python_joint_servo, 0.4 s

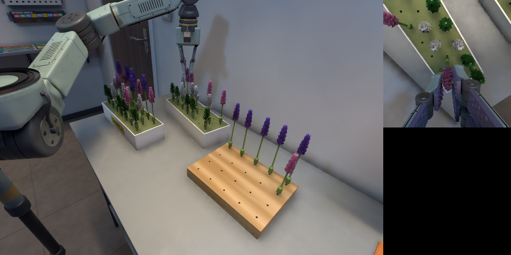R joints -60 109 76 81 72 106 103, 748 153 225, 0 0 -100, -78 63 0, 13. Torso joints 613. Base. Camera 297 -447 461, 51 64 -56, 79 -61 2
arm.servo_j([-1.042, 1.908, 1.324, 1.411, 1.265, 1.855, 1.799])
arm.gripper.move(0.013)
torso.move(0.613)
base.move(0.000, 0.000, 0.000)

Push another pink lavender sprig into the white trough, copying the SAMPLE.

arm.servo_j([-1.051, 1.885, 1.337, 1.442, 1.279, 1.832, 1.788])
arm.gripper.move(0.010)
